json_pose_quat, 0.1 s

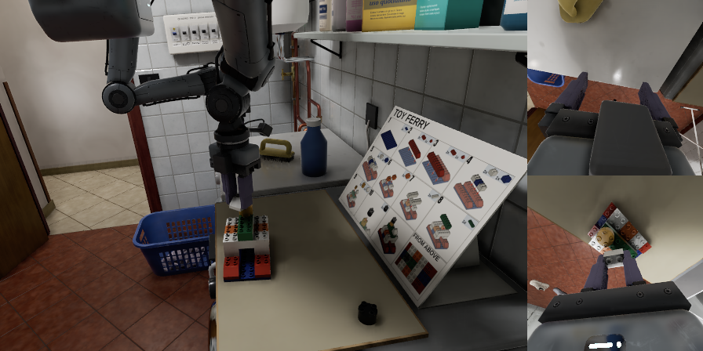R 239 -251 148, -1 1 -100, 70 -72 -1, 30. L 294 260 137, 0 0 -100, 0 -100 0, 94. Base. Camera 205 -878 474, 13 91 -40, 98 -17 -7
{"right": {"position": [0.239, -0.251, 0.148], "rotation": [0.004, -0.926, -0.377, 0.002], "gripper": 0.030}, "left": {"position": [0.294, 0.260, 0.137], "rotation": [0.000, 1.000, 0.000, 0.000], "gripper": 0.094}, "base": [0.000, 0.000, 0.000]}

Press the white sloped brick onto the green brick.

{"right": {"position": [0.242, -0.271, 0.137], "rotation": [0.001, -0.856, -0.518, -0.001], "gripper": 0.000}}
